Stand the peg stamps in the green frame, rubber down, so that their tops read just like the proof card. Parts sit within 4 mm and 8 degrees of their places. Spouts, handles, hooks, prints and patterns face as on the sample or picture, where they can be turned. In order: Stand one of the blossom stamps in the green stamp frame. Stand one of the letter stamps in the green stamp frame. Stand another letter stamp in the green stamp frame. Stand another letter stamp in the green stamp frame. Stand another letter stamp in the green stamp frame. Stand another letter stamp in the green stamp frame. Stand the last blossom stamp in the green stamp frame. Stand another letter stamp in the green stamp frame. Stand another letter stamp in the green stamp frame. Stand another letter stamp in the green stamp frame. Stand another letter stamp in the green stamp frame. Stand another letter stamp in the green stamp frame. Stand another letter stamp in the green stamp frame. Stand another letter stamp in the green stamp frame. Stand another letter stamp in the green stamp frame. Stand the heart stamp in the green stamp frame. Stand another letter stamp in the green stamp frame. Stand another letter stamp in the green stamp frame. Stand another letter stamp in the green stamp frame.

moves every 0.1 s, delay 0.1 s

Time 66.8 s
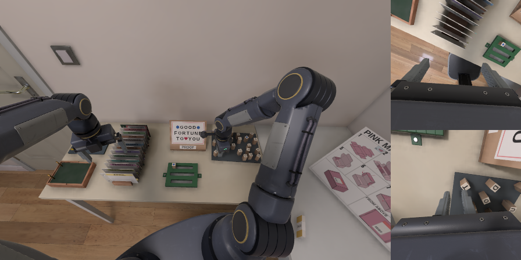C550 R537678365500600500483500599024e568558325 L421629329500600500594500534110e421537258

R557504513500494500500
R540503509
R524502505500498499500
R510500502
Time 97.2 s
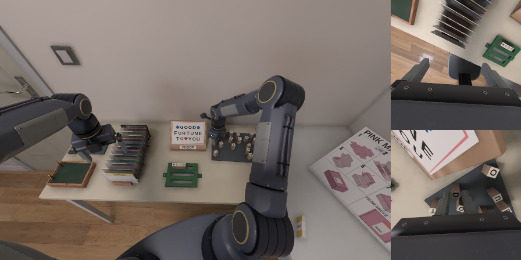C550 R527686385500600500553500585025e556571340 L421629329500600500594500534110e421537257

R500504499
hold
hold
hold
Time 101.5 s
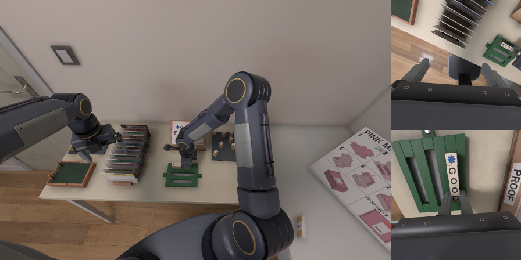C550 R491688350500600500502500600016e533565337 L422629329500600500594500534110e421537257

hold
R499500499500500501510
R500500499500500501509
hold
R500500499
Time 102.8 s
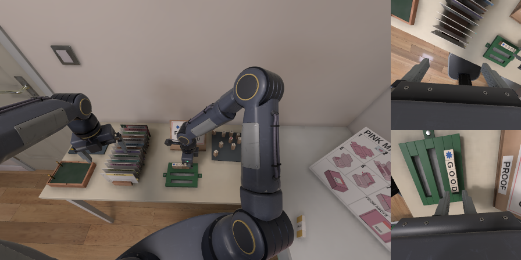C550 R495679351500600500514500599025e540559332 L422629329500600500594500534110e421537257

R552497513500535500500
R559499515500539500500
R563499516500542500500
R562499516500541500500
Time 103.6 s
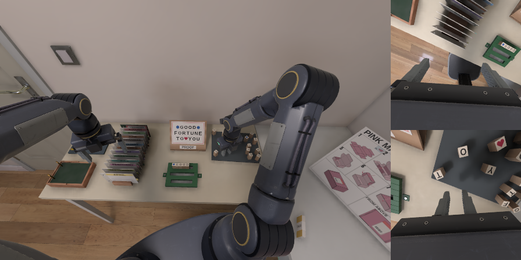C550 R546679365500600500597500525025e562555324 L421629329500600500594500534110e421537258

R558503515500539500500
R551504512500534499500e517509502
R538503509500525499500
R523501506500515500500
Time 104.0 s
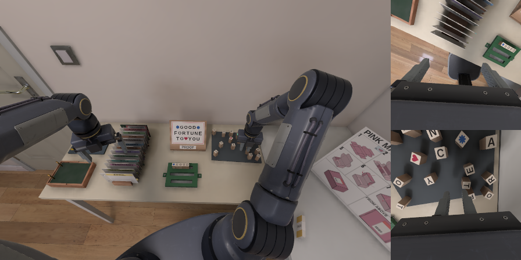C550 R567680371500600500597500475025e569558325 L421629329500600500594500534110e421537258

R509500502501507500500
R502500500
hold
R500499499
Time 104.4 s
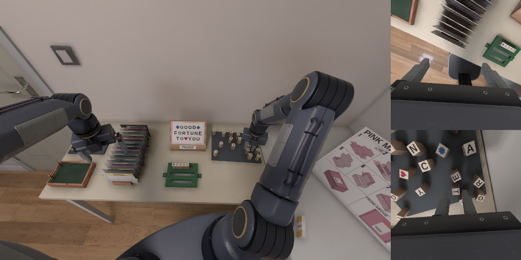C550 R570681372500600501595500469025e570559325 L421629329500600500594500534110e421537258

hold
R500501498
R499505499
R499510499
R500513499
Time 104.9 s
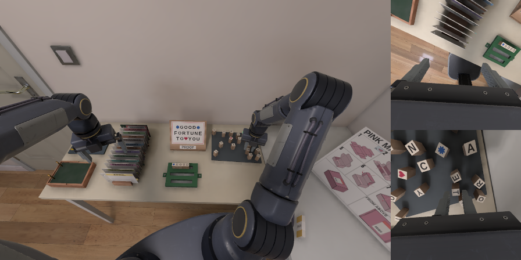C550 R570683371500600500595500469025e570560326 L421629329500600500594500534110e421537258

R500512499
R500509499
R500505500
R500502499
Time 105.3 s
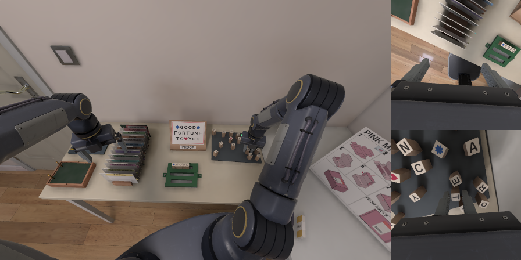C550 R570687371500600500595500469025e570563329 L421629329500600500594500534110e421537257

hold
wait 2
R499499499500500500475
hold
hold
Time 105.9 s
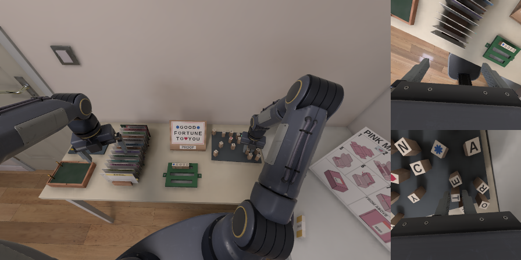C550 R570688371500600500595500469021e570563329 L421629329500600500594500534110e421537258

hold
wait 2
R500496499
R500490499
R499481499
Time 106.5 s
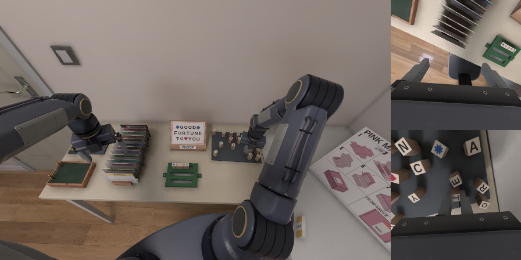C550 R570687371500600500595500469016e570562328 L421629329500600500594500534110e421537257

R499472499
R495469497499498500500
R488470494499494500500
R475478489500486500500
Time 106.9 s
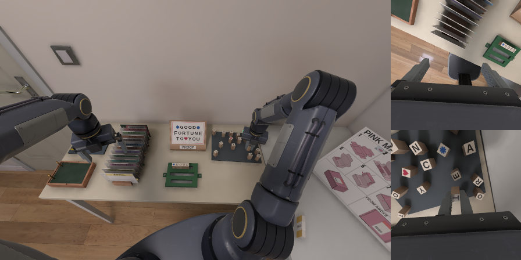C550 R568676371500600500596500472016e568554321 L421629329500600500594500534110e421537258

R461487483500478500500
R450494478500472500500
R444498476500469500500
R442499475500468500500
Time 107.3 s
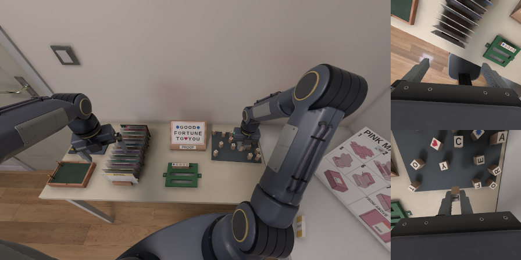C550 R551671363500600500600500506016e563549317 L421629329500600500594500534110e421537258

R443500476500469500500
R442500475500468500500
R441499475500468500500
R442499475500468501500
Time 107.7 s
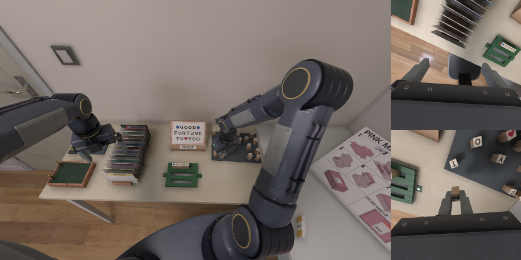C550 R526671353501600500586499551016e554548319 L421629329500600500594500534110e421537258

R441500474500467501500
R443499475500468500500e475506511
R443499476500469500500e473508512
R443501476499468501500e468509512
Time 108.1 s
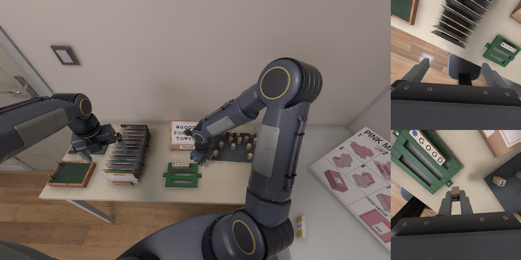C550 R502671343501600501553499585016e542550323 L421629329500600500594500534110e421537258

R444503475499469501500e464511512
R449508478500472500500e463515512
R460516483501478500500
R476521489500486501500
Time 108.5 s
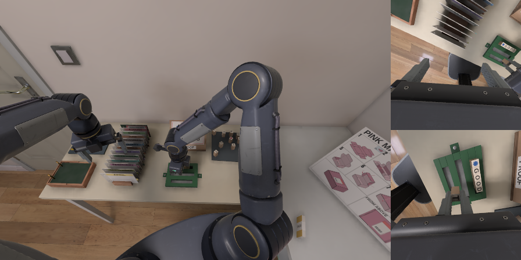C550 R479674333501600500512500599016e527555328 L422629329500600500594500534110e421537258

R487523493500493501500
R497520498500498501500
R500515499
R501508500500500500500
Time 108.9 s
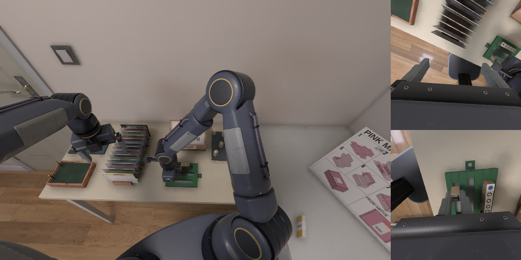C550 R474683331500600500502500600016e520561331 L422628329500600500594500534110e421537257

R501503500
hold
hold
hold
hold
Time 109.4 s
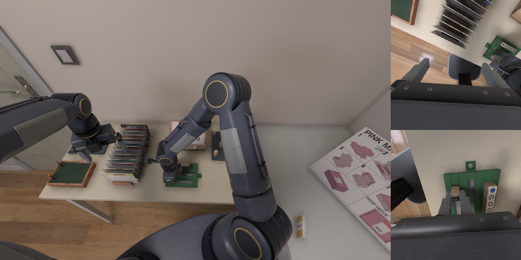C550 R474684331500600500502500600016e519561331 L422629329500600500594500534110e421537257

hold
hold
R501500500
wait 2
R501499499
hold
R500501499
R499503499
R499505499
R500505499
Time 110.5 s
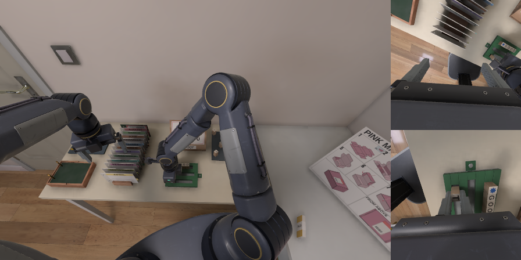C550 R474685331500600500503500600016e518562331 L422629329500600500594500534110e421537258

R500504499
R500503499
R500504500
R500504500
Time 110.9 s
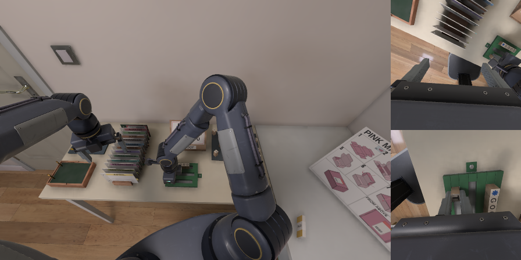C550 R474687331500600500503500600016e517563332 L422629329500600500594500534110e421537258

R500502499
R500500499
hold
hold
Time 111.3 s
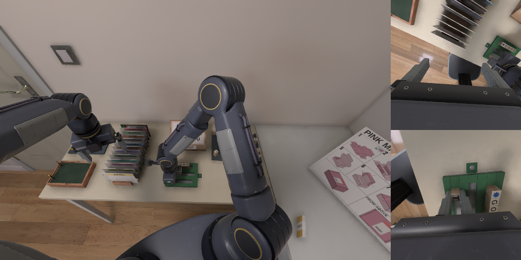C550 R474688331500600500502500600016e516564332 L422629329500600500594500534110e421537257

R500500499500500500510
R500500499500500500509
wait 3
R501499500
R501497500
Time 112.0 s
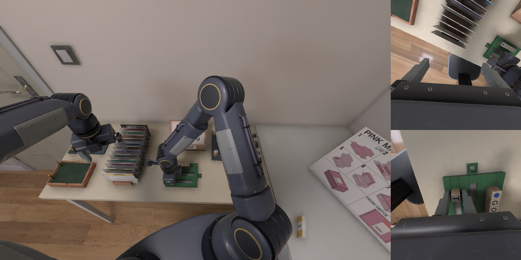C550 R474688331500600500502500600025e516564332 L422629329500600500594500534110e421537258

R501494499
R501489499
R501483499
R504481501500499500500
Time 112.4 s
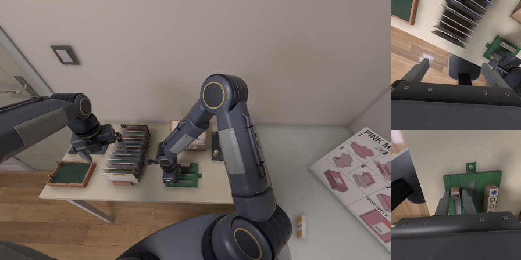C550 R474684331500600500502500600025e519561331 L422629329500600500594500534110e421537257

R510482505500498500500
R522487513500496500500
R537493523500493500500
R551497530500491500500
